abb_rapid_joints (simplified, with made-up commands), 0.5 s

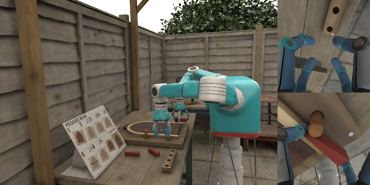R joints 91 70 -99 130 -92 67 73, 348 -251 81, -1 -2 -100, -100 -7 2, 79, tips 0 -39 122, 95 0 108, 0 53 123, -95 0 109. L joints 77 100 -72 125 -77 83 -77, 351 402 184, 0 0 -100, -49 -87 0, 42, tips 0 28 123, 27 0 123, 0 -28 123, -28 0 123. Torso joints 415. Base. Camera 124 1426 557, 31 -94 -15, -95 -31 -4
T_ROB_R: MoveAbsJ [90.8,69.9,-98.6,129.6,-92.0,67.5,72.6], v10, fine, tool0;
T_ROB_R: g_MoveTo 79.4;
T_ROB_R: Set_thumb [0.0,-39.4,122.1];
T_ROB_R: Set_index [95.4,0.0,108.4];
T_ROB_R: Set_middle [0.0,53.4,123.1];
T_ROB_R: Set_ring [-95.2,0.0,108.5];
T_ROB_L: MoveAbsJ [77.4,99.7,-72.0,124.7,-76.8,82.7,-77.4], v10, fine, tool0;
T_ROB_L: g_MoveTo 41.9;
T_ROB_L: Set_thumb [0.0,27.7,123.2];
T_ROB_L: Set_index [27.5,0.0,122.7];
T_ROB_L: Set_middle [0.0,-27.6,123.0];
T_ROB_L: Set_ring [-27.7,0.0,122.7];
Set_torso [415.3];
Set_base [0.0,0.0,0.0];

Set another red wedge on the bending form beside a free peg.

T_ROB_R: MoveAbsJ [87.9,68.2,-99.7,128.6,-95.8,65.9,73.7], v50, fine, tool0;
T_ROB_R: g_MoveTo 64.9;
T_ROB_R: Set_thumb [0.0,-23.7,118.2];
T_ROB_R: Set_index [96.1,0.0,107.7];
T_ROB_R: Set_middle [0.0,31.2,121.5];
T_ROB_R: Set_ring [-96.1,0.0,107.7];
T_ROB_L: g_MoveTo 41.8;
T_ROB_L: Set_thumb [0.0,27.1,123.3];
T_ROB_L: Set_index [27.6,0.0,122.7];
T_ROB_L: Set_middle [0.0,-27.7,123.0];
T_ROB_L: Set_ring [-27.8,0.0,122.7];
